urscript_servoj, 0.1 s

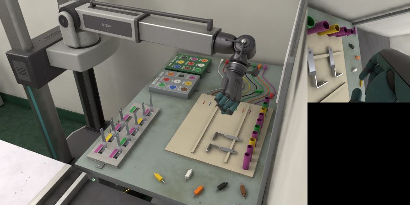R joints 5 88 283 -49 -91 46, 774 -211 920, -49 -27 -83, 47 -88 1, 4, tips 17 31 104, 18 65 105, 6 36 86, -9 31 78, -18 32 70. Torso joints 619. Base. Camera 967 -986 1517, -41 71 -57, 89 45 -7
servoj([0.0861, 1.5374, 0.283, -0.8525, -1.5957, 0.7961])
rq_move(243)
set_thumb([0.017, 0.031, 0.104])
set_index([0.018, 0.065, 0.105])
set_middle([0.006, 0.036, 0.086])
set_ring([-0.009, 0.031, 0.078])
set_little([-0.018, 0.032, 0.070])
set_torso([0.619])
set_base([0.000, 0.000, 0.0000])

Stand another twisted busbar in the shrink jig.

servoj([0.0796, 1.4873, 0.292, -0.8797, -1.5916, 0.7995])
set_index([0.018, 0.064, 0.104])
set_ring([-0.009, 0.031, 0.077])
set_little([-0.018, 0.032, 0.071])
